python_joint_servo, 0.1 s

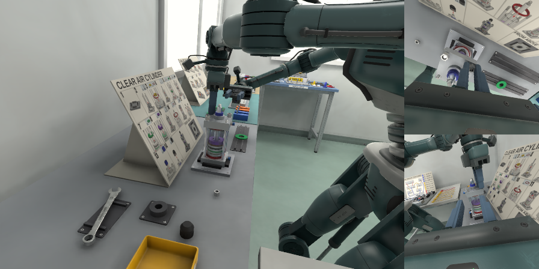R joints 39 70 -66 85 -6 70 -117, 424 -256 966, 12 99 -1, 99 -12 0, 34. L joints 87 -5 -92 66 -92 87 82, 475 -94 950, 1 1 -100, 19 -98 0, 12. Torso joints 415. Base. Camera 376 608 1143, 16 -92 -37, -98 -20 7
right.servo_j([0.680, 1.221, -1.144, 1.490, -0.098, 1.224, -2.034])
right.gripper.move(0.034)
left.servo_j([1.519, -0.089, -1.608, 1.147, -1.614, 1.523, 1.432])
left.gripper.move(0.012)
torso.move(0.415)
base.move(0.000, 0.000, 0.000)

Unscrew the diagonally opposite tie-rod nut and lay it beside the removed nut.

right.servo_j([0.679, 1.219, -1.144, 1.487, -0.098, 1.224, -2.037])
left.servo_j([1.491, -0.086, -1.571, 1.154, -1.659, 1.545, 1.930])
left.gripper.move(0.000)
torso.move(0.417)
